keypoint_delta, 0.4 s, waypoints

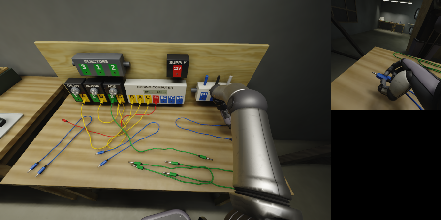R 356 543 379, 63 78 -7, -12 1 -99, 1, tips 14 28 90, 15 47 92, 6 37 53, -9 36 47. Base. Head -12 48. Camera 603, 0 74 67, 100 0 0

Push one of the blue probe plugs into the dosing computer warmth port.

R430431482521472544531472553t504522486i505479483m500500500r500501499 B500500500
